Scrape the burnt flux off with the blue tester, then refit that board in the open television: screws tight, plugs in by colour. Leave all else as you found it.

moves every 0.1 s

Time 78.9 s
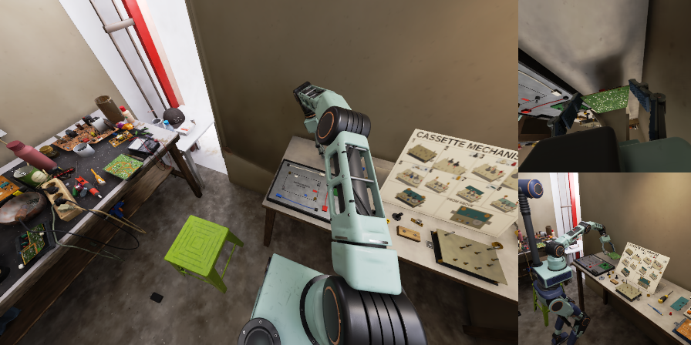C553 R582650394554579471548500588104e550571330

R494480491504500510500
R491468485507500517500e532442473
R487463480508500523500
R484460476510499527500
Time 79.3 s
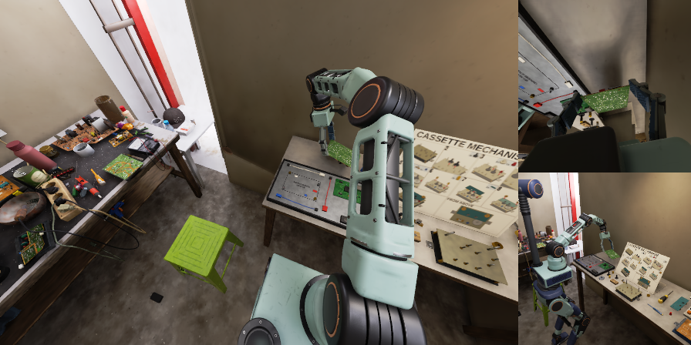C553 R579639388534592479547502588104e562548319

R482460473511499530500
R481464473512499531500
R482468474512499531500
R482473473512499531500
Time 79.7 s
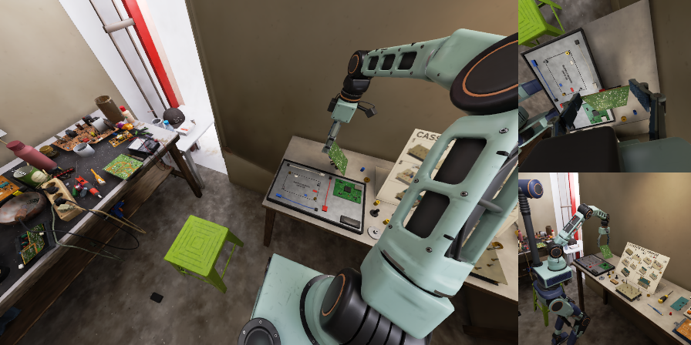C553 R571624376491600498543506590104e579527294

R482478473513499531500
R482484473514499531500
R483488474514499531500
R484494474514500531500
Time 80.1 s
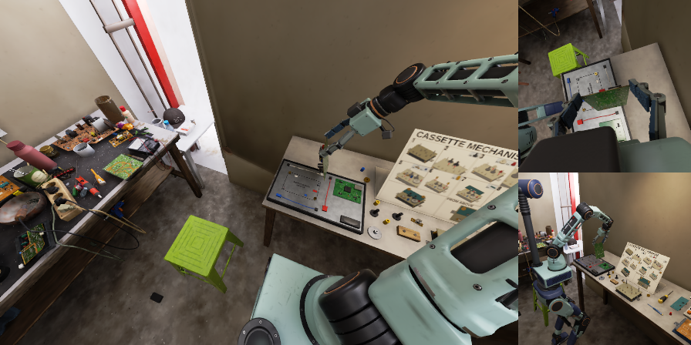C553 R563617364449584516539506592104e594524272

R484499473515500531500e557535454
R485504475515500529500e558549459
R486509477514500527500
R488512479513500524500
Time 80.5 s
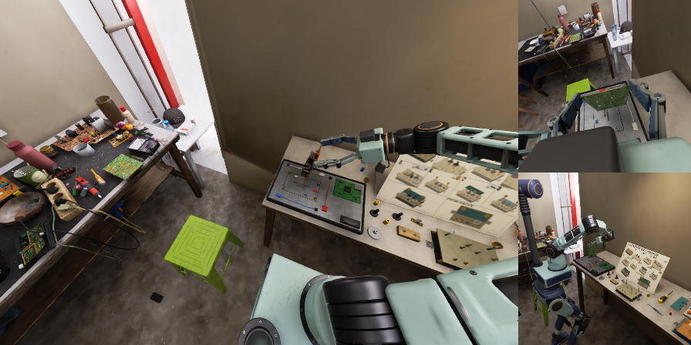C553 R557619354422555530538503593104e617542253

R489515481511500521500
R493516487507500514500
R497517493504500508500
R505514495501500502500
